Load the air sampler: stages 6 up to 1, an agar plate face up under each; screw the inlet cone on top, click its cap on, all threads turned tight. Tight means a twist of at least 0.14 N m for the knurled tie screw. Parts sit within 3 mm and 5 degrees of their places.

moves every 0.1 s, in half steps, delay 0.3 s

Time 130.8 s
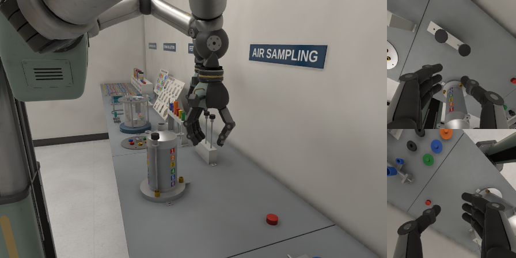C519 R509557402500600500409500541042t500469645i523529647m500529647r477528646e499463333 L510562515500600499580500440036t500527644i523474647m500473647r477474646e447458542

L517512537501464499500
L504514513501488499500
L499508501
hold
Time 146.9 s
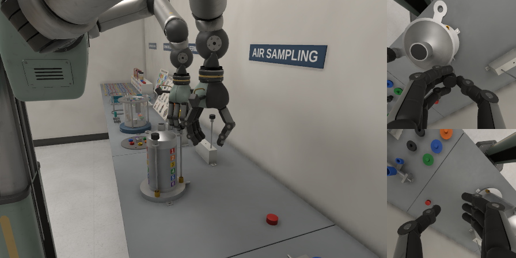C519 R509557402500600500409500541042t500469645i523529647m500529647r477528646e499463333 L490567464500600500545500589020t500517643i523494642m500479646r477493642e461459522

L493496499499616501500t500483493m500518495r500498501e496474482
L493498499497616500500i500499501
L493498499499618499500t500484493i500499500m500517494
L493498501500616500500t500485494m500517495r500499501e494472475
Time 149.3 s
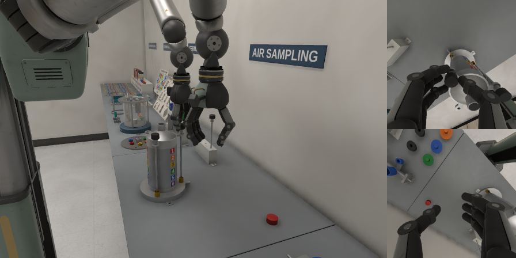C519 R509557402500600500409500541042t500469645i523529647m500529647r477528646e499463333 L490567464500600500469500405032t500523645i523486645m500473647r477485645e458444510

L497498500501386499500t500499500
L497498500501386499500
L497500500500386500500
L497500500500386500500e506526514
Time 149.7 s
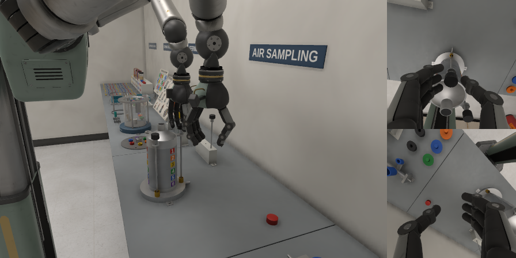C519 R509557402500600500409500541042t500469645i523529647m500529647r477528646e499463333 L490567463500600500553500415036t500527645i523476646m500473647r477476646e460449516

L499498501500386500500
L499498501500388500500
L496500501500386500500
L496498501500386500500e504524510
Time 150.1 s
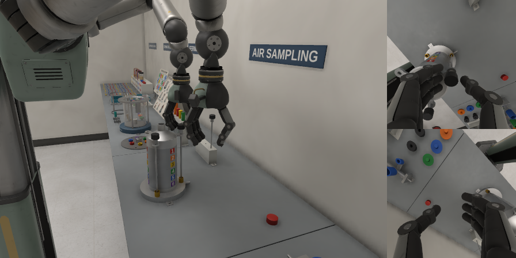C519 R509557402500600500409500541042t500469645i523529647m500529647r477528646e499463333 L490567463500600500599500486034t500527645i523475646m500475647r477475646e461455520

L497498500500386500500
L497500500501386501500
L497498500501386501500e506524503
L497498500501386499500
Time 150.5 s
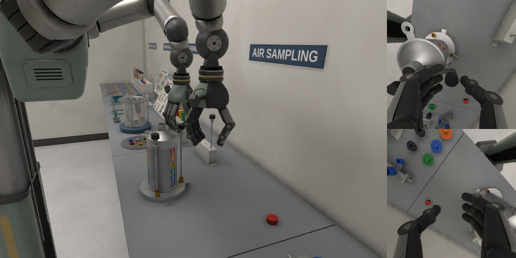C519 R509557402500600500409500541042t500469645i523529647m500529647r477528646e499463333 L490567463500600500575500566034t500527645i523475646m500475647r477475646e462461523

L496498501501386499500e501504499
L496500501500386500500e500498500
L499498501500400500500t500496500i500503500m500504500r500503500
L497498503500422500500t500493500i500507500m500507500r500507500e500510506
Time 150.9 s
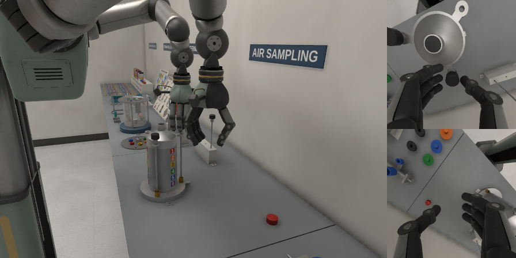C519 R509557402500600500409500541042t500469645i523529647m500529647r477528646e499463333 L490567463500600500499500600034t500527645i523475646m500475647r477475646e462466525

L497498503500450500500t500490500i500510500m500510500r500510500e500498497
L497498500500478500500t500495500i500505500m500505500r500505500
Lt500501500i500505500m500501500r500505500
L497500500t500494497i500501499m500504498r500501499
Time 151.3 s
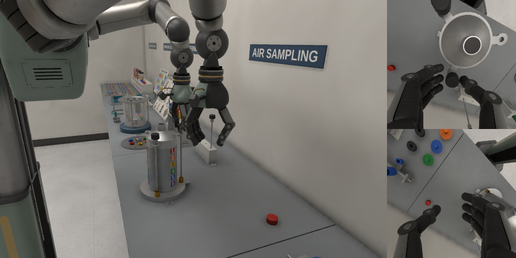C519 R509557402500600500409500542042t500469645i523529647m500529647r477528646e499463333 L490567463500600500432500573028t500524645i523478647m500478647r477478646e462467525

Lt500484494i500506498m500509497r500505498
Lt500476489i500509496m500513495r500509496
L497498500500504500500t500476489i500509496m500514495
L499498499499524499500t500478490i500506498m500515495r500506498
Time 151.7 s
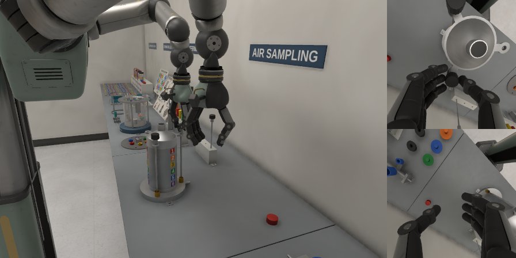C519 R509557402500600500409500541042t500469645i523529647m500529647r477528646e499463333 L490567463500600500425500566024t500522645i523485646m500481647r477484646e462466525

L500496497499550499500t500480492m500517495
L500496497500580500500t500481492m500517495r500501500e500478486
L500498497500604500500t500483493i500499501m500516495
L501498496500614500500r500499501
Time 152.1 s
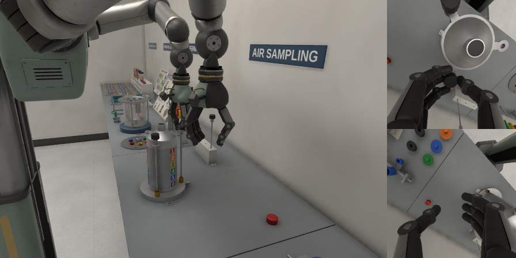C519 R509557402500600500409500541042t500469645i523529647m500529647r477528646e499463333 L490567464500600500430500571020t500518644i523493642m500479647r477493643e462466525

L499498496500616500500t500485494i500498501m500515495r500498501e498472482
L499498496499616499500t500486494
L499498496499618499500t500486495i500498501r500498501
L496498496500618500500t500487495m500514496e498472479
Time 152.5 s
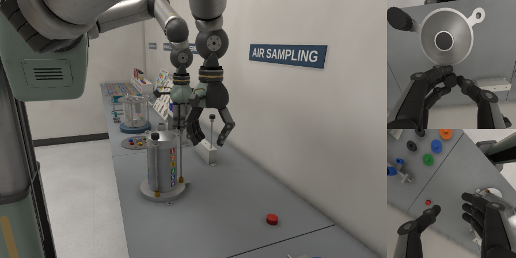C519 R509557402500600500409500541042t500469645i523529647m500529647r477528646e499463333 L490567464500600500493500600021t500518644i523494643m500479647r477493643e462462523

L496498496500616500500
L496498496500614500500i500499500r500499500
L496498499500614500500t500487495m500513496e496474479
L496498499499616501500
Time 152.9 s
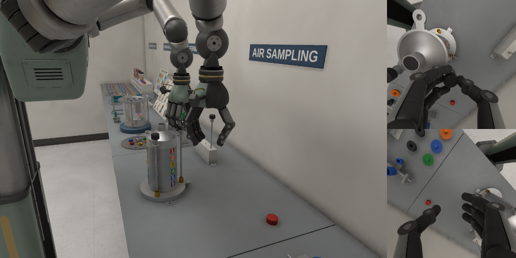C519 R509557402500600500409500541042t500469645i523529647m500529647r477528646e499463333 L490567464500600500572500570021t500518644i523492644m500479647r477491644e461456520

L493498499499616501500e494472477
L494498500499614499500
L494498500499614499500
L494498503500614500500i500501500m500515495r500501500e494476472
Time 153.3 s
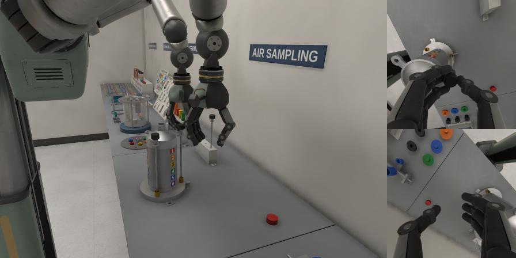C519 R509557402500600500409500542042t500469645i523529647m500529647r477528646e499463333 L490567464500600500600500491021t500518644i523491644m500479647r477491644e460450516

L494498503500614500500
L496498501500614500500e498490487
L497498503500614500500
L497498503497612500500e500500500
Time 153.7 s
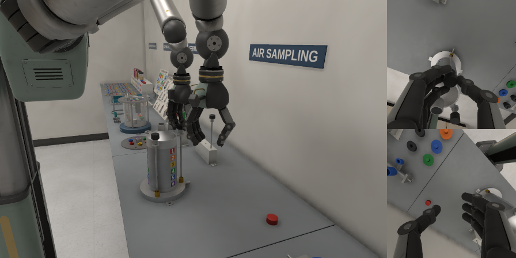C519 R509557402500600500409500542042t500469645i523529647m500529647r477528646e499463333 L490567463500600500557500418021t500518644i523491644m500479647r477491644e458444510

L497498503497612500500t500488496i500499500e500502503
L499498504499612499500r500499500
L499498504500612500500t500491497m500511497
L499498501500592500500t500497499i500501500m500504499r500499500
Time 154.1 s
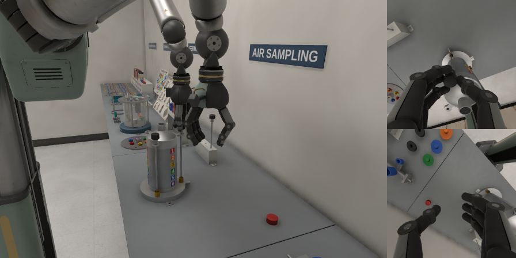C519 R509557402500600500409500541042t500469645i523529647m500529647r477528646e499463333 L490567463500600500474500403021t500518644i523492644m500479647r477491644e458442508

L499498501500560500500t500500499i500501500m500499500
L500498503499510499500i500499500
L500500503499462499500t500500499m500499500r500499500
L499500501500422500500t500500499i500498500m500499500
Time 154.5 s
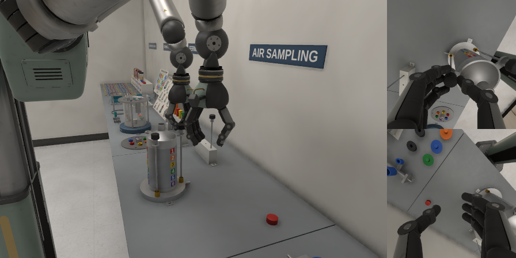C519 R509557402500600500409500541042t500469645i523529647m500529647r477528646e499463333 L490567463500600500413500450022t500519645i523491644m500479647r477491644e457439504

L499498501500398500500t500502500i500496500m500496500r500497500e507520521
L497498500500390500500t500506500i500490501m500494500r500490501
L497498500500386500500t500507500i500487502r500488502
L497498500501386499500i500489502m500499499r500489502
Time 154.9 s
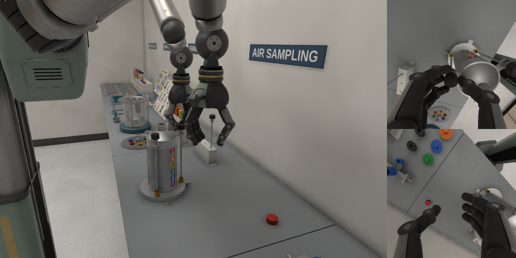C519 R509557402500600500409500541042t500469645i523529647m500529647r477528646e499463333 L490567463500600500426500433026t500521645i523490644m500478647r477490644e457441507

L496498501503386500500t500502500
L496500501501388501500i500496501m500502500r500496501e509526517
L497500500500386500500t500499500m500501500
L497498500501386499500
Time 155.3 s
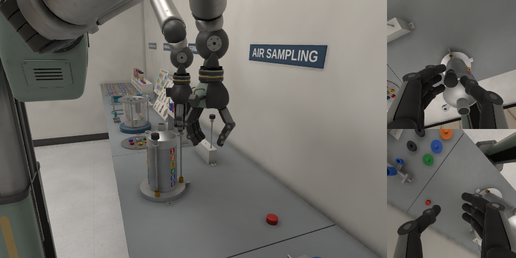C519 R509557402500600500409500541042t500469645i523529647m500529647r477528646e499463333 L490567463500600500502500400036t500527645i523479646m500473647r477479646e459446512

L496498501501386499500e506526517
L496500501500386500500
L497500500500386500500
L499498501500386500500e506526511
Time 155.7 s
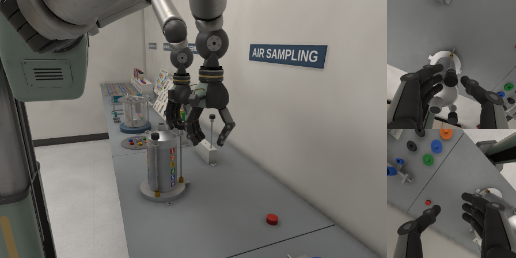C519 R509557402500600500409500541042t500469645i523529647m500529647r477528646e499463333 L490567463500600500577500436035t500527645i523475647m500474647r477476647e460452517

L499498501501388499500
L497498500501386499500
L496498499500386500500
L496498501500386500500e504524510
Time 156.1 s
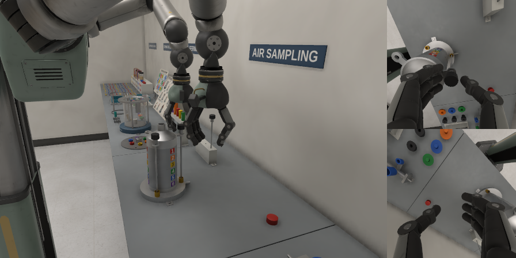C519 R509557402500600500409500541042t500469645i523529647m500529647r477528646e499463333 L490567463500600500598500518035t500527645i523475647m500474647r477476647e461457521

L497500503500386500500
L497500500500386500500
L497500500500388500500t500499500i500502500m500502500r500502500e503522506
L497498503500388500500t500495500i500505500m500505500r500505500e499496499
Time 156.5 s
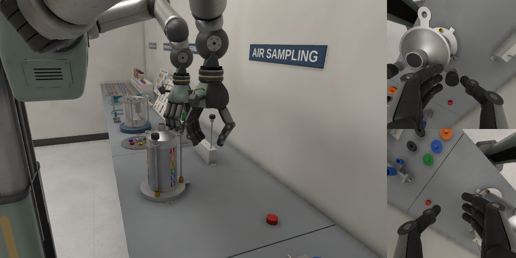C519 R509557402500600500409500541042t500469645i523529647m500529647r477528646e499463333 L490567463500600500550500586035t500527645i523475647m500474647r477476647e462463524

L497498500501390499500t500492500i500509500m500509500r500509500
L497498500501410499500t500490500i500505500m500505500r500505500e503508500
L496498501500440500500t500501500i500505500m500505500r500505500
L499498501500490500500t500496498i500502499m500503499r500502499
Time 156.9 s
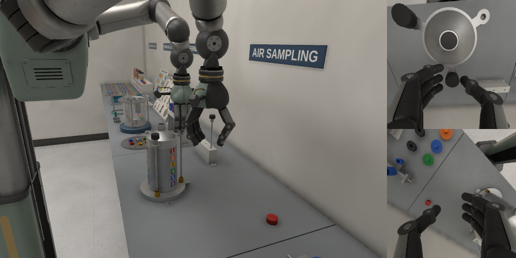C519 R509557402500600500409500541042t500469645i523529647m500529647r477528646e499463333 L490567463500600500467500594032t500526645i523477647m500476647r477477647e462466525

L497500500500538500500t500486495i500507498m500508497r500506498
L497498500500576500500t500477490i500511496m500512495r500510496
L497498500499602501500t500475489i500511496m500514495r500511496e497476492
L499498499497612500500t500476489i500509497m500517495r500509497
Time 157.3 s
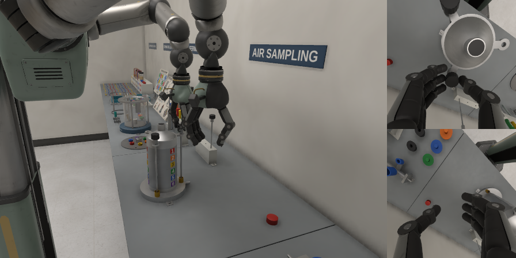C519 R509557402500600500409500541042t500469645i523529647m500529647r477528646e499463333 L490567463500600500431500572024t500523645i523483647m500481647r477484646e463467525

L500496497499614499500t500478490i500504498m500518494
L499496496500616500500t500481492i500501500r500501500
L497498494500616500500t500483493i500499501m500518494r500499501
L497498494500616500500t500485494i500498501r500498501
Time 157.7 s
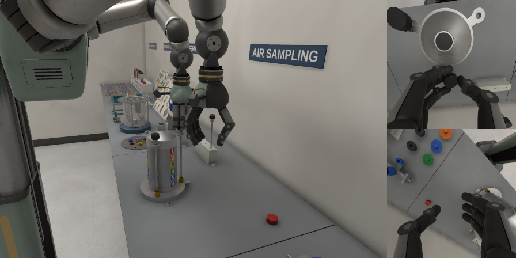C519 R509557402500600500409500541042t500469645i523529647m500529647r477528646e499463333 L490567464500600500493500600021t500518644i523494643m500479647r477494642e462463524

L496498496500616500500t500486494i500497501m500516495r500497501
L496498496499616501500t500487495e497474483
L494498497499614501500t500488495i500498501m500515495r500498501
L494498497499614499500
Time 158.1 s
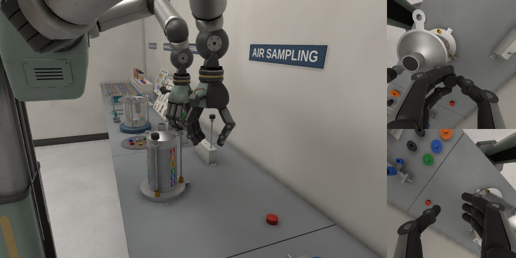C519 R509557402500600500409500541042t500469645i523529647m500529647r477528646e499463333 L490567464500600500572500570021t500518644i523495643m500479647r477495643e462459522

L494498497499614499500e496474482
L494498500500614500500r500499500
L494498500500616500500
L494498500499616501500e494474477
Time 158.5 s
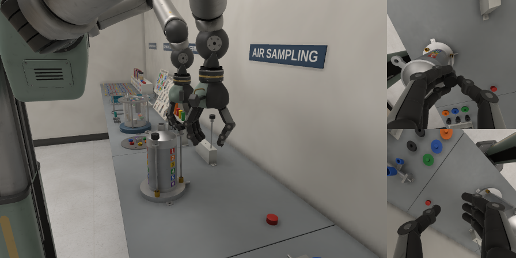C519 R509557402500600500409500542042t500469645i523529647m500529647r477528646e499463333 L490567464500600500600500490021t500518644i523493644m500479647r477493644e461454518

L494498503497612500500
L494498503499612499500
L494498503499614499500e494474472
L497498503500614500500
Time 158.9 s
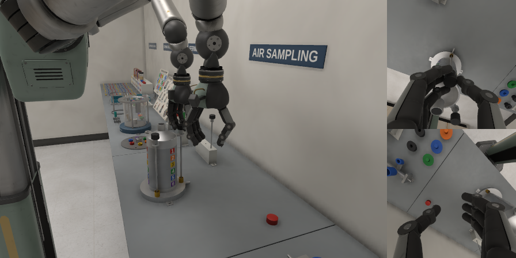C519 R509557402500600500409500542042t500469645i523529647m500529647r477528646e499463333 L490567463500600500556500417021t500518644i523492644m500479647r477492644e460448513

L497498503500614500500e498492487
L497498503500614500500e501506507
L499498504497610500500t500490497m500512497r500501500
L499498504497590500500t500497499m500504499
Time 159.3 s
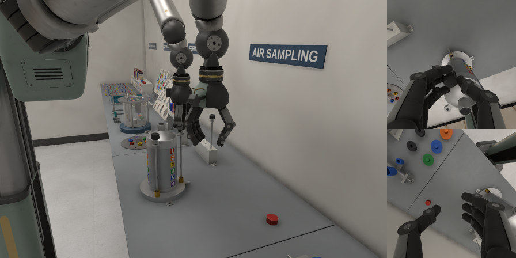C519 R509557402500600500409500542042t500469645i523529647m500529647r477528646e499463333 L490567463500600500474500403021t500518644i523492644m500479647r477492644e458442508

L500498503500564500500t500500499m500499500r500499500
L499498501500534500500t500500499i500499500
Lt500500499i500498500m500499500r500498500
Lm500499500r500498500
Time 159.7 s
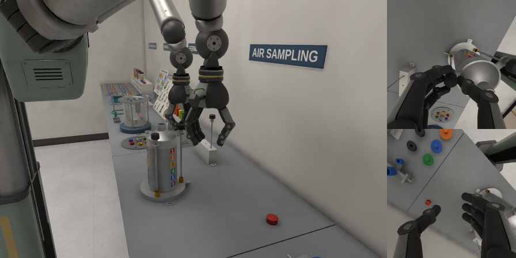C519 R509557402500600500409500541042t500469645i523529647m500529647r477528646e499463333 L490567463500600500413500450022t500519645i523492644m500479647r477492644e457441507

Lt500502500i500496500m500497500r500496500
Lt500507500i500490501m500494499r500489501
Lt500508500i500487502m500496499r500488502
Lt500506500i500488502m500499499r500489502
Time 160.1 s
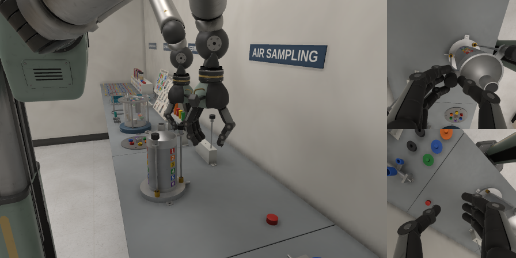C519 R509557402500600500409500542042t500469645i523529647m500529647r477528646e499463333 L490567463500600500407500464026t500521644i523491644m500478647r477491644e457440506

Lt500501501m500501500r500493502
L497500500500488500500i500496501
L499500501500464500500r500498501
L497498503500436500500t500499500m500501500
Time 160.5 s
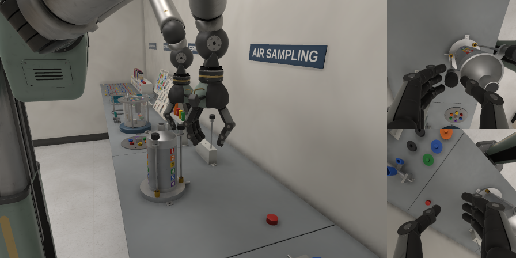C519 R509557402500600500409500541042t500469645i523529647m500529647r477528646e499463333 L490567463500600500407500464036t500528644i523480645m500473646r477479645e457440506

L496498501501408499500i500499500r500499500e507518518
L496498501501392499500
L496500501500388500500
L499500501500388500500
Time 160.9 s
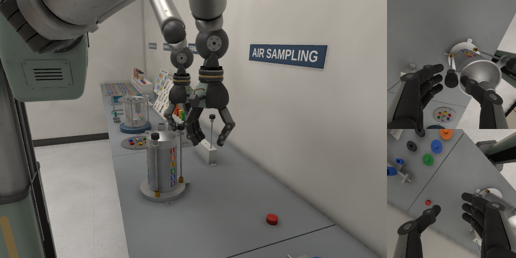C519 R509557402500600500409500541042t500469645i523529647m500529647r477528646e499463333 L490567463500600500420500440035t500527645i523476646m500474646r477476647e458442508

L497498500500386500500e507526518
L497498500500386500500
L496498501503386500500
L496500501503386500500
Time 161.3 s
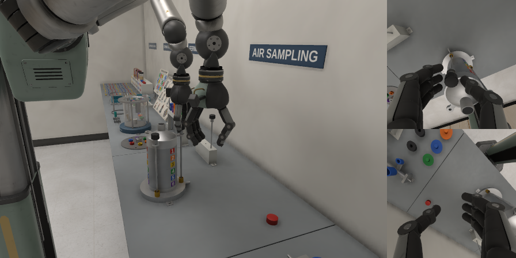C519 R509557402500600500409500541042t500469645i523529647m500529647r477528646e499463333 L490567463500600500491500400034t500527645i523475646m500475646r477475647e459448514

L497500500500386500500e506526514
L499498501500386500500
L499498501501386499500
L497498500501388499500
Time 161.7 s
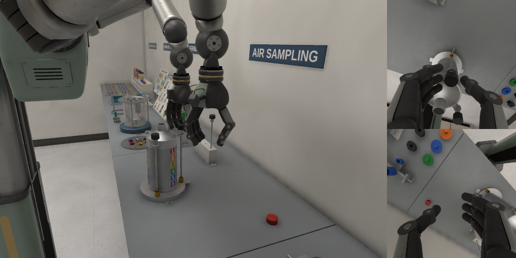C519 R509557402500600500409500541042t500469645i523529647m500529647r477528646e499463333 L490567463500600500570500429034t500527645i523475646m500475646r477475647e461454518

L496500501500386500500e504524513
L496500501500386500500
L497498500500386500500
L497498500500386500500
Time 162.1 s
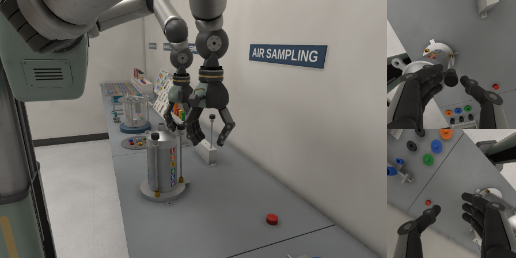C519 R509557402500600500409500541042t500469645i523529647m500529647r477528646e499463333 L490567463500600500600500507034t500527645i523475646m500475646r477475647e462459522

L499498501501386499500e504524504
L497498503501386499500e503514500
L496500501500386500500e500498497
L497498500500388500500t500496500i500503500m500503500r500503500
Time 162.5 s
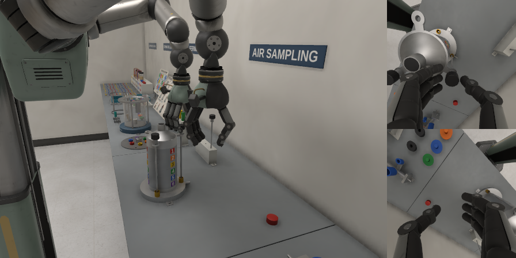C519 R509557402500600500409500541042t500469645i523529647m500529647r477528646e499463333 L490567463500600500559500581034t500527645i523475646m500475646r477475647e462465525

L497498500500388500500t500493500i500506500m500507500r500507500e501506501
L496500501500398500500t500490500i500510500m500510500r500510500e500494497
L497498503500422500500t500499500i500504500m500505500r500505500
Li500505500r500505500
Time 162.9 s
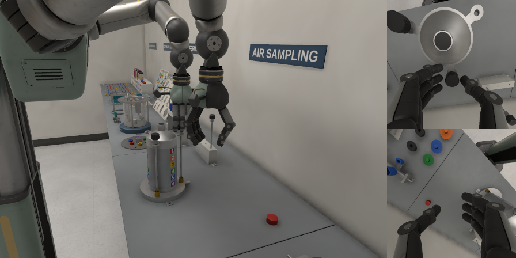C519 R509557402500600500409500541042t500469645i523529647m500529647r477528646e499463333 L490567463500600500478500597033t500526645i523475646m500475646r477475647e463467525

L497498500500514500500t500493498i500501500m500503499r500502500
L497498500500560500500t500483494i500506498m500508498r500506498e500484492
L497500500500592500500t500475489i500510496m500512496r500510496
L497498500499608499500t500475489m500514495
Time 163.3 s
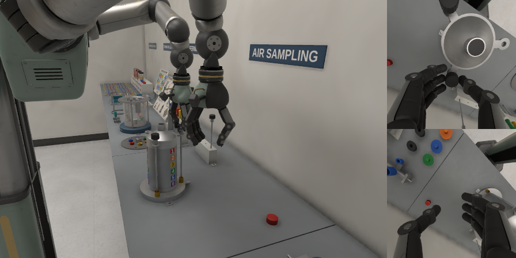C519 R509557402500600500409500541042t500469645i523529647m500529647r477528646e499463333 L490567463500600500429500571024t500523646i523483646m500481647r477483647e462467525

L499498499497614500500t500478491m500515495
L500498497499616501500t500481492i500502500
L499498496500616500500t500484493i500500501r500499500
L497498494499616499500t500486494i500498501m500516495
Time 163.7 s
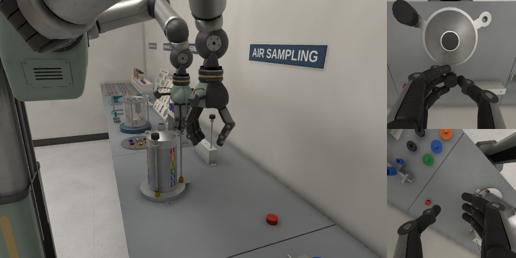C519 R509557402500600500409500541042t500469645i523529647m500529647r477528646e499463333 L490567464500600500483500598021t500518644i523491643m500480647r477492644e462463524

L497498494499616499500t500487495m500515496r500498501e497474483
L496498496500614500500t500488495i500498500r500498501
L494498497500616500500
L494498497500614500500i500498501m500514496e497474480
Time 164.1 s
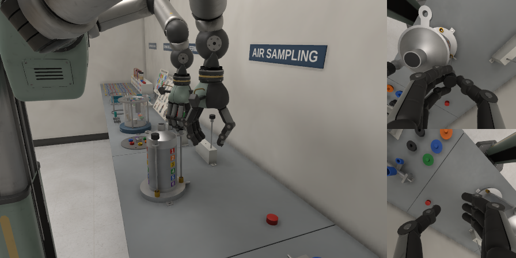C519 R509557402500600500409500541042t500469645i523529647m500529647r477528646e499463333 L490567464500600500564500577021t500517644i523493644m500479647r477493643e461459522

L494498497500614500500t500488496
L493498499499616501500e494472477
L494498500497614500500
L494498500499614499500
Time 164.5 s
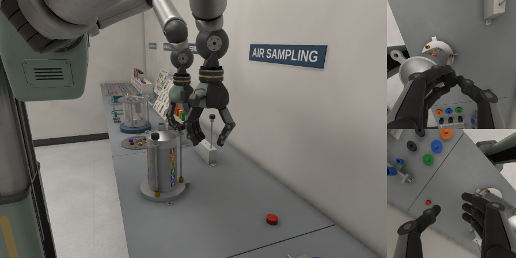C519 R509557402500600500409500542042t500469645i523529647m500529647r477528646e499463333 L490567464500600500600500502021t500518645i523491644m500479647r477492644e461453517

L493498501500614500500t500489496r500499501e495474473
L494500503500614500500
L496498501499614501500t500490496m500513496
L496498504499614501500i500499500r500499500
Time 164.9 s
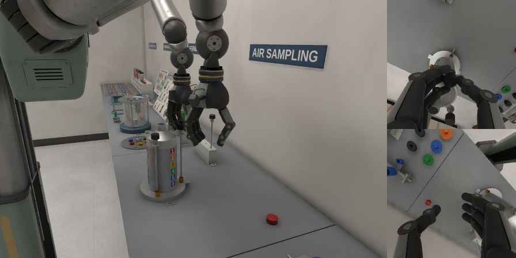C519 R509557402500600500409500542042t500469645i523529647m500529647r477528646e499463333 L490567463500600500565500424021t500518645i523490645m500479647r477491644e459447513

L496500504499614499500e500500500
L497498503499614499500t500491496
L499498504499612501500
L497498503500600500500t500495498m500506498
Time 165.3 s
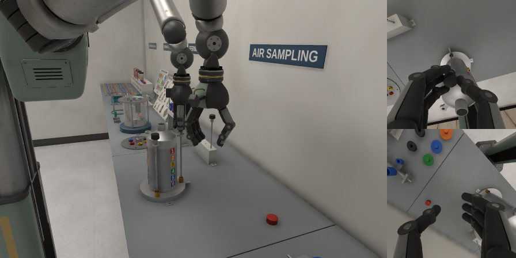C519 R509557402500600500409500541042t500469645i523529647m500529647r477528646e499463333 L490567463499600500485500401021t500518645i523489645m500479647r477490645e458442507

L499498501499578499500t500499500m500499500
Lt500499500
L499498501500486500500t500501500i500499500m500499500r500499500
L499500501500440500500i500498500m500499500r500498500
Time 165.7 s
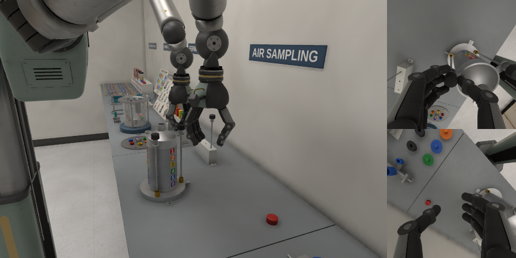C519 R509557402500600500409500541042t500469645i523529647m500529647r477528646e499463333 L490567463500600500417500444022t500519645i523489645m500480647r477490645e457440505

L499500501500406500500t500501499m500498500
L499500501500390500500t500504500i500494501m500495500r500494501
L499500501500388500500t500507499i500490501m500495499r500489501e507524524
L496498501501388499500t500507499i500490501m500497499r500489501
